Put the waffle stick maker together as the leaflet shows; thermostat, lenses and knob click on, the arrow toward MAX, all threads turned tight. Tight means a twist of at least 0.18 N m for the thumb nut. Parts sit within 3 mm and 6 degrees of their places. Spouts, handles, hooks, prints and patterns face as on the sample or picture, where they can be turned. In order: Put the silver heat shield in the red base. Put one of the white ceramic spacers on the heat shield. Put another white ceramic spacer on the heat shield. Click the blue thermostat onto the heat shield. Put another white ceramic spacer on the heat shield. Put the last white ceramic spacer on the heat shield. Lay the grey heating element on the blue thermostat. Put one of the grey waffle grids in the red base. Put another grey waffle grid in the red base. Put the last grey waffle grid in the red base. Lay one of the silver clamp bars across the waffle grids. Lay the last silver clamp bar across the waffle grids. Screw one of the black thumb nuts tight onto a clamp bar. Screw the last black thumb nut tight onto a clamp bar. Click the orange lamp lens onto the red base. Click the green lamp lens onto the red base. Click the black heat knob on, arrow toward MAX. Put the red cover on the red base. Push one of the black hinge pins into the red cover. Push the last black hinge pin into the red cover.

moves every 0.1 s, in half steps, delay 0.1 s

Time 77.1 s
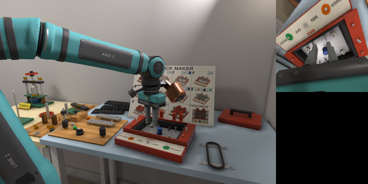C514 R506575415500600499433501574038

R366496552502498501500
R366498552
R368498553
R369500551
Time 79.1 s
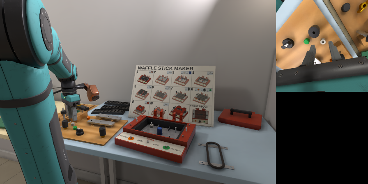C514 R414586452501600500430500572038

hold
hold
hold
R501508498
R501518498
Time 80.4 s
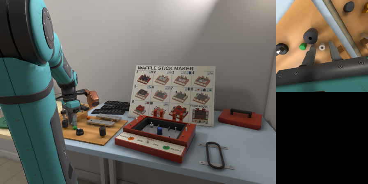C514 R414592452500600500430500572036

hold
hold
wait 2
R500486500
R504470497
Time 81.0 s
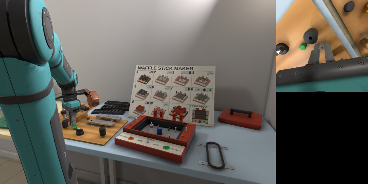C514 R414592452500600500430500572016

R514444492
R533422482
R563416468
R591426454500502500500
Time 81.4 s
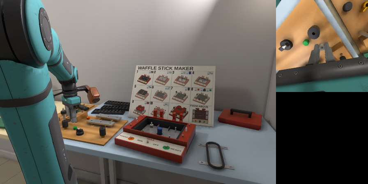C514 R417583451500600500430500572016

R613446444
R625464439
R630480439499502497500
R632490443
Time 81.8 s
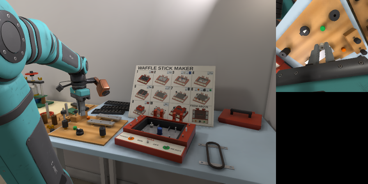C514 R434575443499600500431499572016

R630496446
R630498451
R630500455499502497500
R631500458
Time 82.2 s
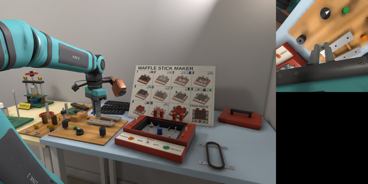C514 R455574434499600500431499573016

R632500463
R635500467
R640500470499502497500
R642500473
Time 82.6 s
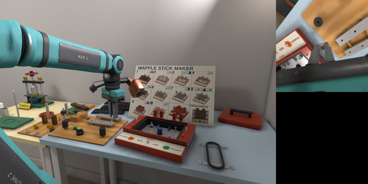C514 R476574429499600500432499573016

R647500478
R649500482
R651502487499502497500
R652502490
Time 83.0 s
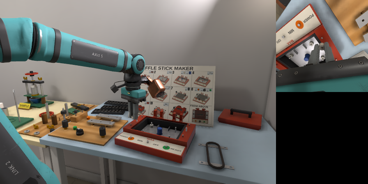C514 R498574426499600500433499574016

R651504494
R651508496
R645518498
R632530500498502499500
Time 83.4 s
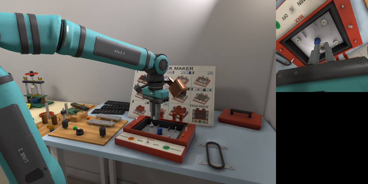C514 R522575425499600500433499574016

R607538500
R571542500
R537536500
hold
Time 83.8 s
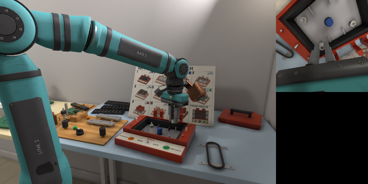C514 R538580425499600500434500575016

R503510499501500498500
R498502499
hold
hold
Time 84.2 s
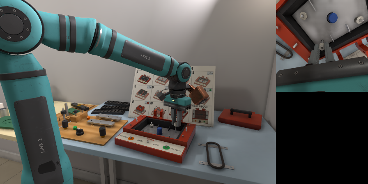C514 R539583425500600500434500575016

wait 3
R496496498
hold
hold
R498500499
R498504499
R496508500
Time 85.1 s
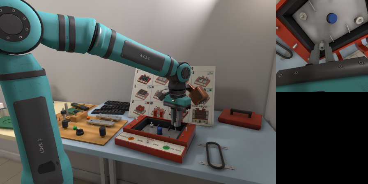C514 R539583425500600500434500575016

R496512500
R496512498
R498514499
R498514499
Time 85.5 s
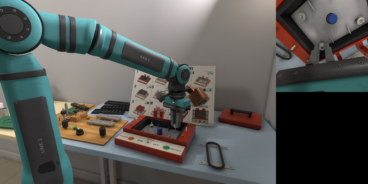C514 R539585425500600500434500575016

R498514499
R498514499
R498514499
R498512499
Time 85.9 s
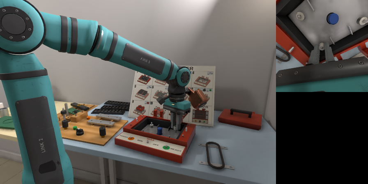C514 R539588425500600500434500575016

R498512499
R498512499
R496510498
hold
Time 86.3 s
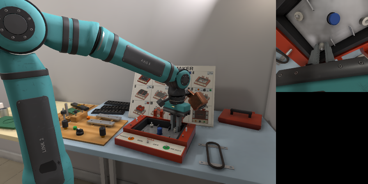C514 R539590425500600500434500575016

hold
hold
R498498499500500500510
R498498499500500500509
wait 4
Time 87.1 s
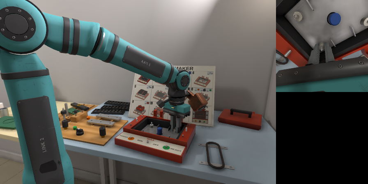C514 R539590425500600500434500575022

hold
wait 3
R499486497
R499472497
R503446490500492500500
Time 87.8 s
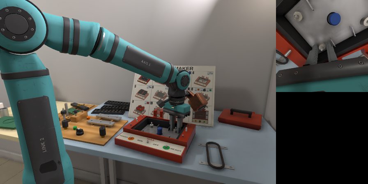C514 R539589425500600500434500575025

R511426481500484500500
R528420454500476500500
R546426429500470500500
R561444406500468500500
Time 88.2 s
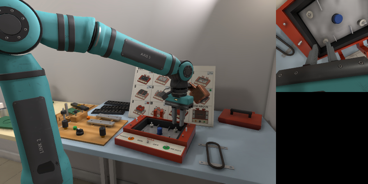C514 R543578420500600500426500567025

R571464395500466500540
R575484388500466500540
R576500387500466500540
R573520387498466499519
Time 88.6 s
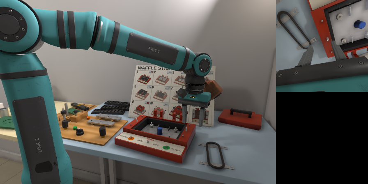C514 R555574403500600501415499552071

R568540393498466499500
R556562414498468499500
R539576437498472499500
R522572464498480499500
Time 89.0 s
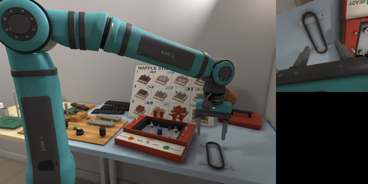C514 R564582389500600500407499537072

R508554482498486499500
R501530494
R499514497
hold
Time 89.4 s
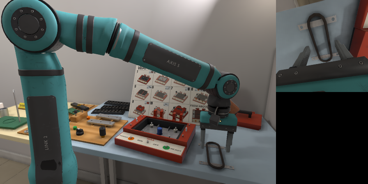C514 R566589386500600500405500531072

hold
hold
R498506499
R498514499
R498522499
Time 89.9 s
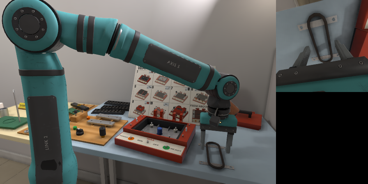C514 R566591386500600500405500531072

R498524499
R496518498
hold
R496502498
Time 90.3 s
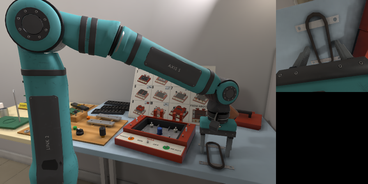C514 R566594386500600500405500531072

hold
R498498499501500498460
R498498499501500498460
R498496499500500500468
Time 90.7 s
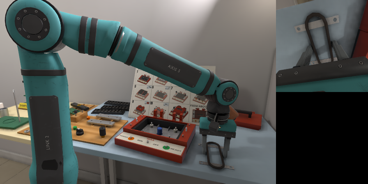C514 R566594386500600500405500531051

hold
hold
hold
R498488499501498498500
R498474499501494498500
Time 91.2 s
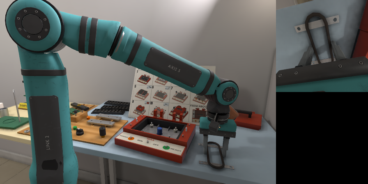C514 R566594387500600499405500531051

R496450500501484498500
R493430501500472500500
R487412507500462500500
R481402514500454500500
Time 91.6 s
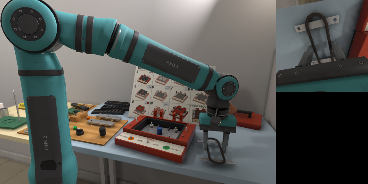C514 R565587387501600500402501521051

R470402522502452501500
R458404531502450501500
R446418541499450502500
R435430548500450500500
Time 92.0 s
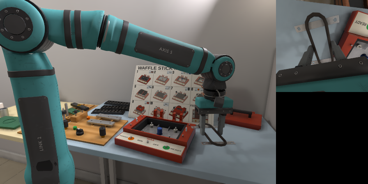C514 R561572391500600500400501495051

R425448557500450500500
R421462561502452501500
R417476564502452501500
R416488566499450502500
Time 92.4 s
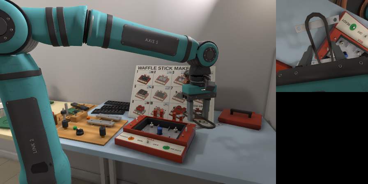C514 R549563400501600500405501468051

R414498565500450500500
R413506566500450500500
R414516565502450501500
R417528564502450501500
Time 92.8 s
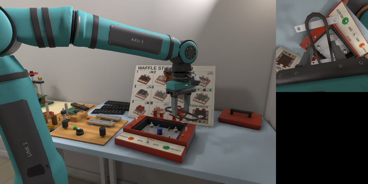C514 R536563410501600499418500443051

R424544559502450501500
R433560552502452501500
R449570538502454501500
R465576526502458501500
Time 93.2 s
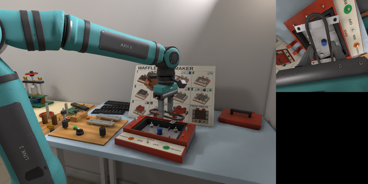C514 R524570420501600500437500423051

R480566512499468502500
R490550506500480500500
R497528501500490500500
R498512499
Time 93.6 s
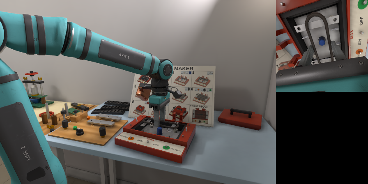C514 R521581423500600500451500413051

hold
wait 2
R498500499
R499504497
R499510497
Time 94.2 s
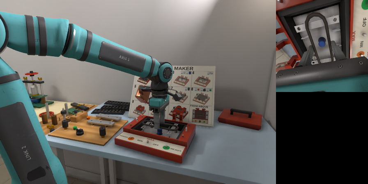C514 R521582423500600500452500412051

R499512497502500501500
R498514499
R498514499
R498514499
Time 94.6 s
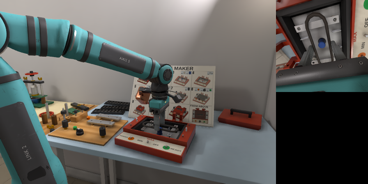C514 R521584423500600500452500412051

R499514497
R499512497
R499510497
hold
